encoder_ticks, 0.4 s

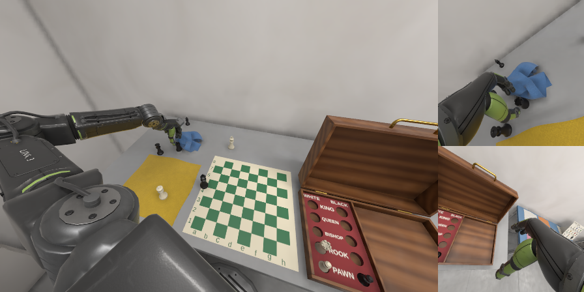R joints 105 78 -62 107 88 -98 27, 410 -395 351, 0 0 -100, 100 0 0, 96, tips 15 -12 123, 21 106 124, 4 106 125, -13 107 122, -28 104 102. L joints 68 100 -82 108 61 -48 50, 394 549 71, 0 0 -100, -89 -46 0, 37, tips 15 -21 125, 24 -73 125, 7 -73 125, -10 -40 66, -21 -39 59. Torso joints 345. Base. Head 37 43. Camera 86 50 539, 58 44 -68, 60 -80 0
3247,2937,1345,3263,3048,933,2360,96,15,-12,123,21,106,124,4,106,125,-13,107,122,-28,104,102,2819,3181,1119,3272,2743,1502,2613,37,15,-21,125,24,-73,125,7,-73,125,-10,-40,66,-21,-39,59,345,0,0,2048,2470,2538

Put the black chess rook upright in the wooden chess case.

3247,2937,1345,3263,3048,933,2360,96,15,-12,123,21,106,124,4,106,125,-13,107,122,-28,104,102,2797,3168,1093,3266,2702,1538,2653,37,15,-21,125,23,-73,125,7,-73,125,-10,-40,66,-20,-38,58,345,0,0,2048,2470,2538
